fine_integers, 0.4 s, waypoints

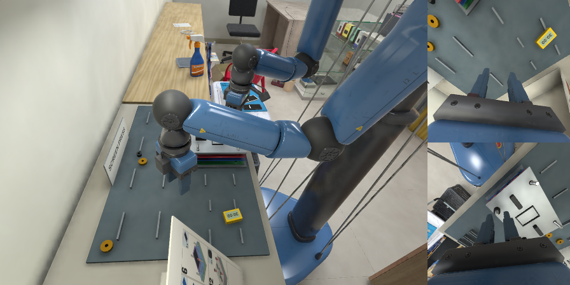R 330 -67 127, 1 0 -100, 49 87 1, 23. L 511 203 128, 0 0 -100, -64 77 0, 42. Base. Camera 470 555 593, -9 -73 -68, -100 6 6
33031,-6654,12703,7948,30337,73,2324,51116,20327,12820,10697,-29523,-24,4164,0,0,0

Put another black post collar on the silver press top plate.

47720,-3694,14173,3481,31177,-54,3124,51154,20339,12791,10695,-29518,-24,4164,2,-18,0
